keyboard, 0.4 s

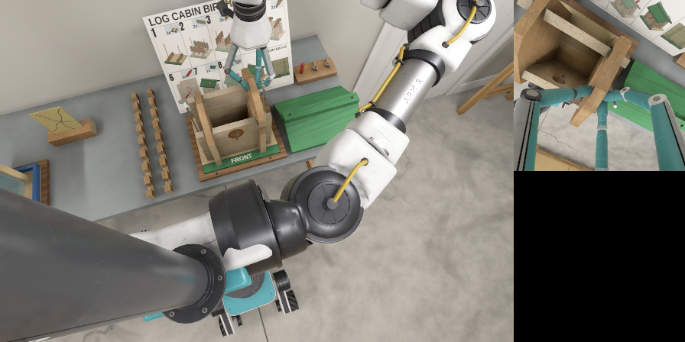R -25 556 455, 0 100 -1, 96 1 29, 10, tips 0 -17 198, 4 8 196, -4 8 196. Base. Camera 792, -3 93 36, 100 3 0

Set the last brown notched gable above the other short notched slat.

> f35 w1 z13
